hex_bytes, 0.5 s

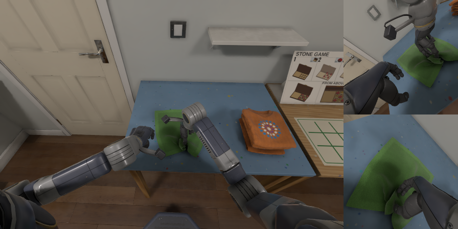R 62 628 371, 1 94 -34, -2 34 94, 32, tips 15 23 124, 24 70 125, 7 70 125, -10 41 64, -21 39 59. L -99 560 310, 3 99 14, -17 14 -98, 44, tips 15 -17 124, 24 -76 125, 7 -76 125, -10 -40 66, -22 -40 59. Base. Camera 1460, 0 77 64, 100 0 0

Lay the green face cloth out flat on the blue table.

7DF78972678A7FA801ABA8008008008008008008008008008007F38148008008008008008008008008008A5800800800800800800800800800800800800800800800800800800
